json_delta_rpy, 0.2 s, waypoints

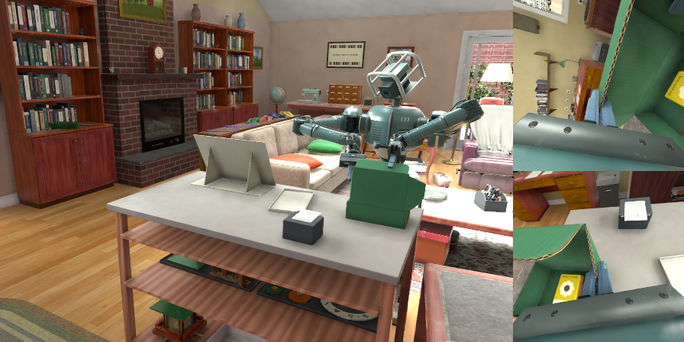R 553 -81 165, 77 19 -61, 26 -97 1, 2. L 563 72 235, 94 1 -33, -33 -1 -94, 2. Base. Camera 2139 258 608, -86 -43 -26, -45 89 2

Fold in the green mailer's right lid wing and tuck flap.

{"right": {"position": {"x": -0.5, "y": 4.5, "z": 1.0}, "rotation": {"roll": 0.4, "pitch": 0.2, "yaw": -8.5}, "grip": 0.00}, "left": {"position": {"x": -1.4, "y": -0.4, "z": -6.0}, "rotation": {"roll": 0.4, "pitch": -9.6, "yaw": 0.0}, "grip": 0.00}, "base": {"forward": -0.1, "left": 0.0, "turn_left": 0.0}}
